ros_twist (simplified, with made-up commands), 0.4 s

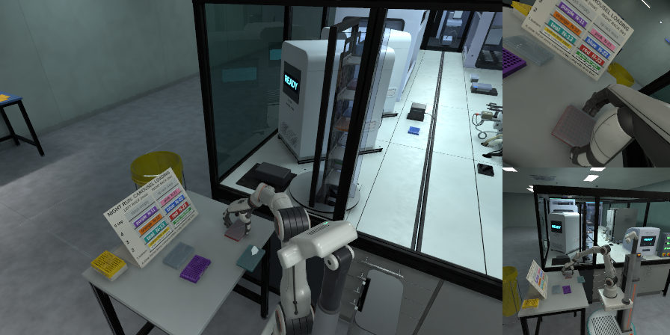R 518 -348 26, 2 0 -100, 100 -2 2, 84, tips 22 14 177, 34 119 178, 9 120 178, -14 60 83, -31 57 76. Base. Camera -116 588 1094, 43 -73 -53, -87 -50 -1

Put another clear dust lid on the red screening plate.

twist: {linear: {x: -0.137, y: -0.078, z: 0.001}, angular: {x: 0.01, y: 0.00, z: 0.04}}
gripper: {position: 0.070}
thumb: {thumb_x: 0.000, thumb_y: 0.000, thumb_z: 0.000}
index: {index_x: 0.000, index_y: 0.000, index_z: 0.000}
middle: {middle_x: 0.000, middle_y: 0.000, middle_z: 0.000}
ring: {ring_x: 0.000, ring_y: 0.000, ring_z: 0.000}
little: {little_x: 0.000, little_y: 0.000, little_z: 0.000}
cmd_vel: {linear: {x: 0.000, y: 0.000}, angular: {z: 0.000}}
